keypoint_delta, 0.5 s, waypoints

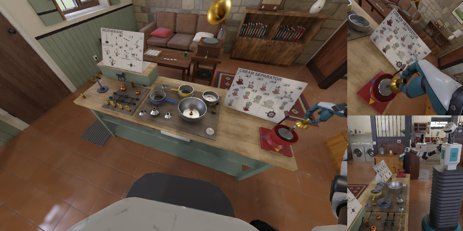R 669 473 342, 0 100 0, 17 0 99, 11, tips 16 34 124, 24 60 125, 7 60 125, -10 43 56, -22 41 51. Base. Camera 733, -1 79 62, 100 1 0

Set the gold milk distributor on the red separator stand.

R495511505504500514501500493t502520492i498489496m499490495r500499500l501500500 B500500500
